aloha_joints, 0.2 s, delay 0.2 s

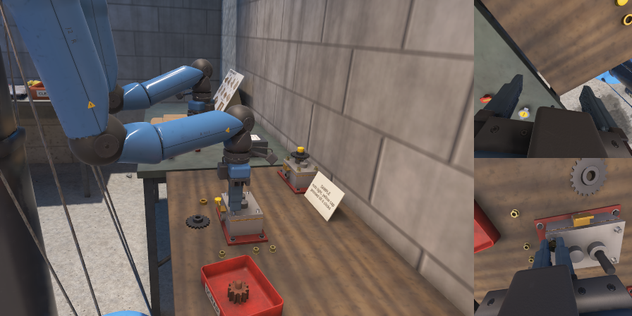R joints -25 5 90 0 -96 -155, 434 -52 100, 0 -1 -100, 0 100 -1, 12. L joints 23 -1 111 0 -109 -67, 395 347 171, 0 0 -100, -70 -71 0, 94. Torso joints 823. Base. Camera 257 -781 517, 22 91 -36, 97 -22 4
[0.397, -0.023, 1.932, 0.002, -1.905, -1.177, 1.00, -0.436, 0.095, 1.573, -0.005, -1.676, -2.710, 0.13, 0.823, 0.000, 0.000, 0.000]

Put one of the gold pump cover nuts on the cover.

[0.397, -0.022, 1.931, 0.002, -1.905, -1.176, 1.00, -0.436, 0.097, 1.542, -0.005, -1.645, -2.710, 0.00, 0.823, 0.000, 0.000, 0.000]
